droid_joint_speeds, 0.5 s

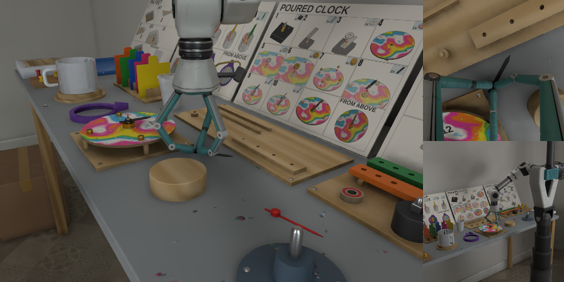R joints 90 16 -125 80 -84 56 28, 507 -6 -19, 0 0 -100, -82 -57 1, 7, tips 0 -9 167, 8 4 167, -11 6 167. Torso joints 423. Camera 178 -519 284, 53 75 -39, 82 -58 0

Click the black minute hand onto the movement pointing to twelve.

[0.10, 0.00, 0.05, 0.11, 0.02, 0.08, -0.11, 1.00, 0.000, 0.004, -0.003, -0.004, -0.002, -0.003, 0.004, -0.002, -0.003, 0.000]
